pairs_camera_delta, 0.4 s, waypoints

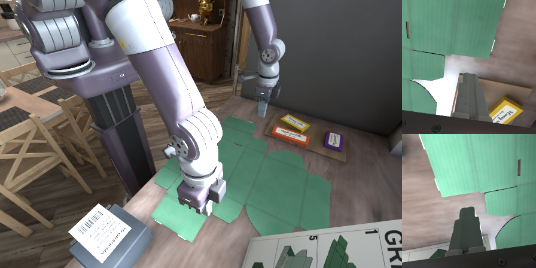R 8 170 423, 8 77 64, 51 -58 64, 0. L 231 -79 705, 7 77 64, 50 -58 64, 0. Base. Camera 497, -2 -75 -66

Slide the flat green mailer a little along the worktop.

R: position x=+10 y=+20 z=-5 rotation rx=-0.6 ry=+0.4 rz=-0.4 grip=+1 | L: position x=+11 y=+14 z=+5 rotation rx=-0.5 ry=+0.6 rz=-0.7 grip=+1 | base forward=+0 left=+0 turn_left=+0.0
